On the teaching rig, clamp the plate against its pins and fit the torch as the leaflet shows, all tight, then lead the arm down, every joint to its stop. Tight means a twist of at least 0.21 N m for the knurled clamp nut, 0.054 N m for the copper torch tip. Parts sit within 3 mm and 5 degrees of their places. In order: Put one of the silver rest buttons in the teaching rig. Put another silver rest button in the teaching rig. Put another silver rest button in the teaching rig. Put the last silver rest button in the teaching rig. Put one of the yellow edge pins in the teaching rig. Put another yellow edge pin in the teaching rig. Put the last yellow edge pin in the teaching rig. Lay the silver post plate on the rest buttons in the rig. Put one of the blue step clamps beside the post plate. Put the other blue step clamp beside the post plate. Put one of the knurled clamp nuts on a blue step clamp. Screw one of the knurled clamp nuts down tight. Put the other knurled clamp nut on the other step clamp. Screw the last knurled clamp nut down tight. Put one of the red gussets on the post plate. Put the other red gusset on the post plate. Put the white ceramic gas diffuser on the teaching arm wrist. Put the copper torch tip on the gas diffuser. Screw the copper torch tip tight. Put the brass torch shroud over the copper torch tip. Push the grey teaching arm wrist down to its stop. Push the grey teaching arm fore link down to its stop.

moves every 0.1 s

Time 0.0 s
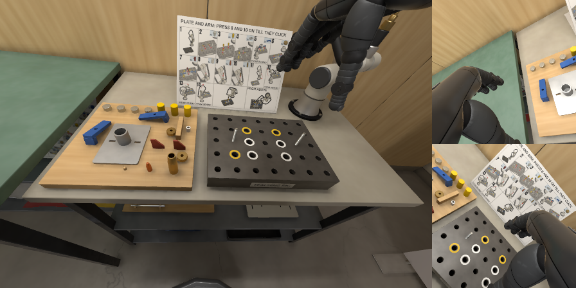C548 R534524304500600500467500594096t515488623i521606624m504606625r487607622l472604602e612497249 L423510292500600500533500406096t515512623i521394624m504394625r487393622l472396602e386503218 E480530

R500499499 L500499499
hold
Li501500500r500511501l500502501
Li502500500m501500500r500542494l502524507
Li502500500m502500500r502563467l506554496
Lr503551448l507561468
Ll505539455
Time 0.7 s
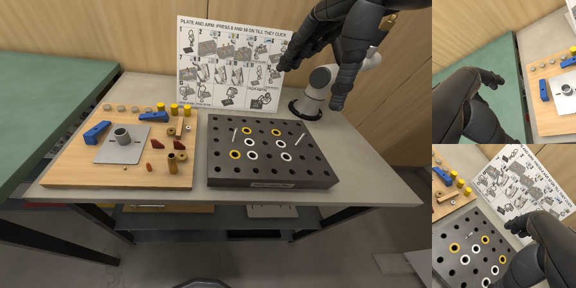C548 R534524304500600500467500594096t515488623i521606624m504606625r487607622l472604602e612497249 L423510292500600500533500406096t515512623i523394624m506394625r489457591l477450598e386503218 E480530

Ll501511465
Ll500499484
Lr500499495l500499494
R500495498 L500495497l501500497e499502504
R501487496501500500500e500486492 L501487496501500500500e499501510
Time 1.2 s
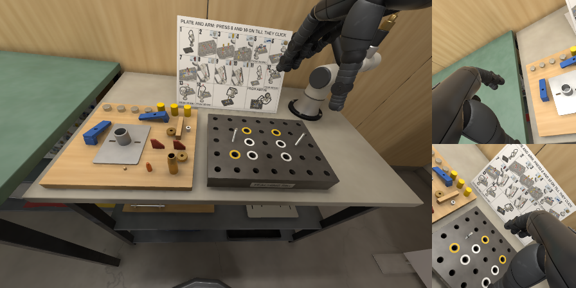C548 R534524304500600500467500594096t515488623i521606624m504606625r487607622l472604602e611497249 L423510292500600500533500406096t515512623i523394624m506394625r490460567l479461561e385503219 E480530

R501478495e500473486 L502477495r500500499e501496513
R501472495e498465485 L502471495501500501500e504491513
R501470497501500500500e497464488 L501470497e506488513
R500473499e497467491 L500474499500500500500e506488510
R500476501e498469493 L499477501e506487507
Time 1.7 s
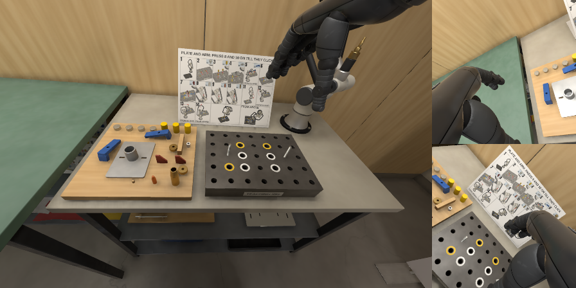C544 R531525312500600502466499594096t515488623i521606624m504606625r487607622l472604602e607496252 L420512299499600501534501406096t515512623i523394624m506394625r490460566l479461560e385514232 E480530

R499479501e498470494 L499479501e505487505
R499480500e498471495 L499480500e505487505
R499480500500500500500e498471496 L500481500e506489507
R500483501499500500500e498472497 L499484502499500500500e506492508
R499490502e498477499 L499492503e505498509
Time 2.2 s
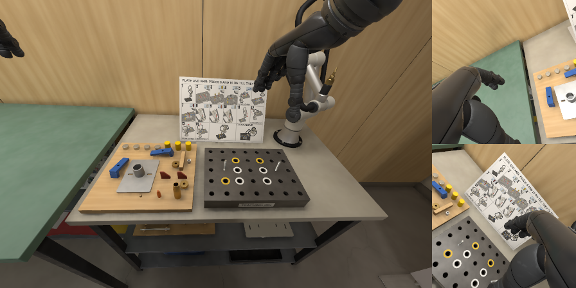C540 R527531322500600501466499594096t515488623i521606624m504606625r487607622l472604602e603497259 L416518308500600501534501406096t515512623i523394624m506394625r490460566l479461560e384523244 E480530

R499498502 L499499502e503504508
hold
hold
hold
R501497498500500500500
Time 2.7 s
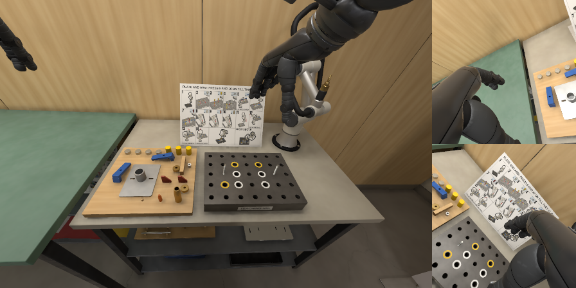C539 R526534324500600500466500594096t515488623i521606624m504606625r487607622l472604602e602497261 L415521310500600500534500406096t515512623i523394624m506394625r490460566l479461560e384527247 E480530

hold
B502494495
B506483484
B511469473
B515458463
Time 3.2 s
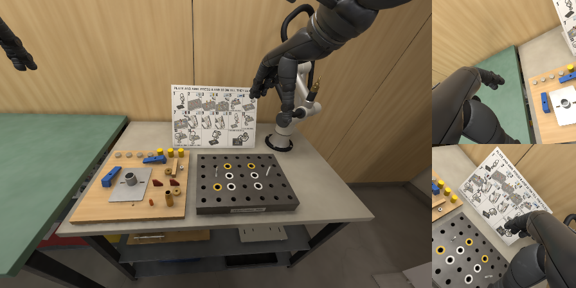C539 R527533324501600500466500594096t515488623i521606624m504606625r487607622l472604602e604497263 L415521310500600501534500406096t515512623i523394624m506394625r490460566l479461560e387528249 E480530

B518449456
B519444451
B520442449
L499498497 B519444451
B517450456
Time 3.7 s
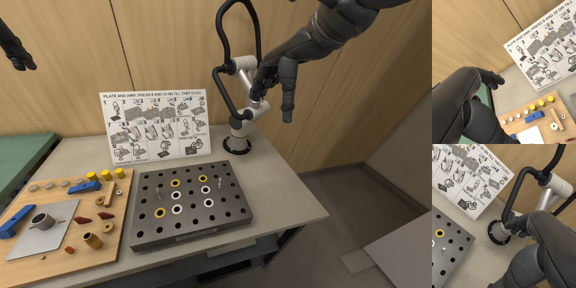C539 R526534324500600500466500594096t515488623i521606624m504606625r487607622l472604602e602497260 L415521310500600500534500406096t515512623i523394624m506394625r490460566l479461560e384527246 E480530

B514458463
B511469472
B507482484
R495498496
hold
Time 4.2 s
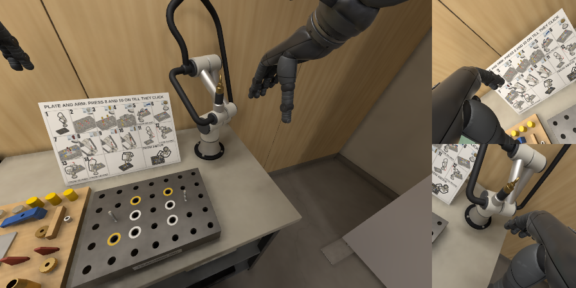C539 R525534323500600500466500594096t515488623i521606624m504606625r487607622l472604602e600496260 L414520309499600500534500406096t515512623i523394624m506394625r490460566l479461560e383527245 E480530

hold
hold
hold
hold
hold
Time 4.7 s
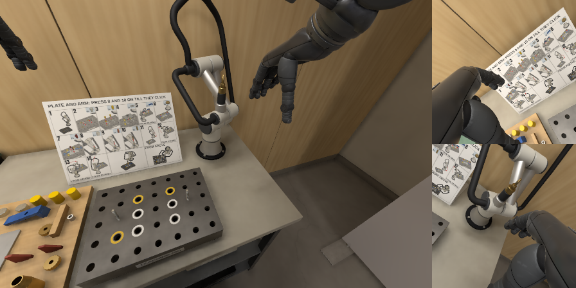C539 R526534324500600500466500594096t515488623i521606624m504606625r487607622l472604602e602497261 L415521310500600500534500406096t515512623i523394624m506394625r490460566l479461560e384527247 E480530

hold
E501500
E514506
E541518
E573532
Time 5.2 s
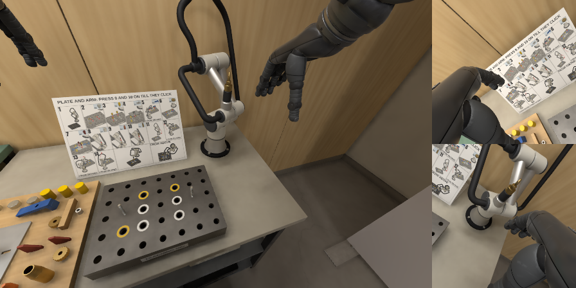C541 R532533322500600500471500596096t515488623i521606624m504606625r487607622l472604602e604496255 L420520315500600500529500404096t515512623i523394624m506394625r490460566l479461560e386527254 E483531

R500499499 E597543
E603545
E587538
E556524
hold
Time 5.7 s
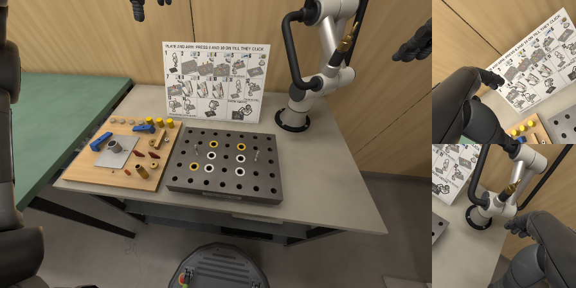C553 R573528298500600500517500599096t515488623i521606624m504606625r487607622l472604602e607491206 L469514342500600500483500401096t515512623i523394624m506394625r490460566l479461560e412521302 E510543

hold
hold
hold
hold
hold
R505504495500501500500 L493505502t500497501i501506501m500503500e489501496
